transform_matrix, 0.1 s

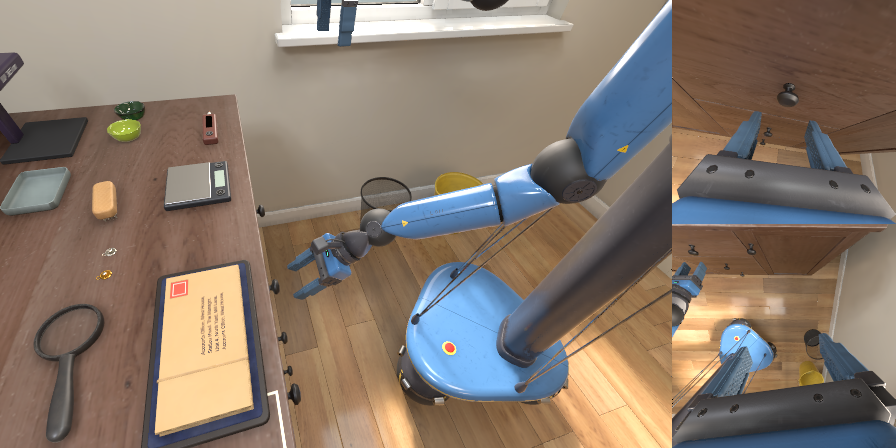R 635 54 1140, 4 5 -100, 83 -56 0, 94. L 498 430 754, 58 47 -67, 70 -70 11, 62. Camera 253 755 1374, 30 -61 -73, -87 -48 4
right matrix: 0.554 0.832 0.037 0.635 0.830 -0.555 0.050 0.054 0.063 0.003 -0.998 1.140; gripper: 0.094
left matrix: 0.418 0.702 0.576 0.498 0.530 -0.704 0.473 0.430 0.738 0.107 -0.666 0.754; gripper: 0.062

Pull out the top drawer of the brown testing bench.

left matrix: 0.419 0.703 0.575 0.506 0.530 -0.703 0.474 0.438 0.737 0.107 -0.667 0.751
